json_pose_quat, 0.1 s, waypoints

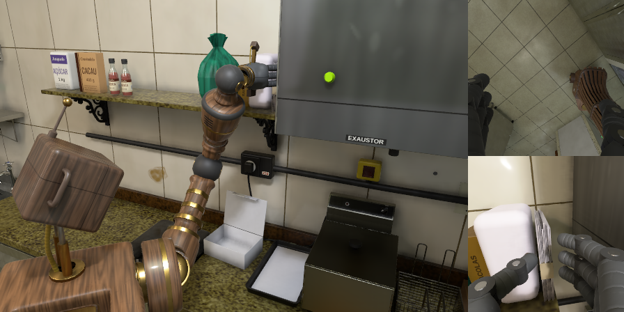R 299 -625 758, 62 -78 -4, -79 -62 0, 24, tips 0 -19 143, 23 22 146, 0 22 146, -23 22 146. L 426 602 371, 0 0 -100, 0 -100 0, 126, tips 0 76 145, 23 -74 147, 0 -74 147, -23 -74 147. Camera -728 -150 888, 89 -31 -34, -33 -95 0
{"right": {"position": [0.299, -0.625, 0.758], "rotation": [0.305, 0.648, -0.312, 0.624], "gripper": 0.024, "thumb": [0.000, -0.019, 0.143], "index": [0.023, 0.022, 0.146], "middle": [0.000, 0.022, 0.146], "ring": [-0.023, 0.022, 0.146]}, "left": {"position": [0.426, 0.602, 0.371], "rotation": [0.000, 1.000, 0.000, -0.001], "gripper": 0.126, "thumb": [0.000, 0.076, 0.145], "index": [0.023, -0.074, 0.147], "middle": [0.000, -0.074, 0.147], "ring": [-0.023, -0.074, 0.147]}}

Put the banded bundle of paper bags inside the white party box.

{"right": {"position": [0.306, -0.641, 0.754], "rotation": [0.281, 0.659, -0.289, 0.635], "gripper": 0.030, "thumb": [0.000, -0.025, 0.146], "index": [0.023, 0.023, 0.147], "middle": [0.000, 0.023, 0.147], "ring": [-0.023, 0.023, 0.147]}, "left": {"position": [0.425, 0.601, 0.372], "rotation": [0.000, 1.000, 0.000, 0.000]}}
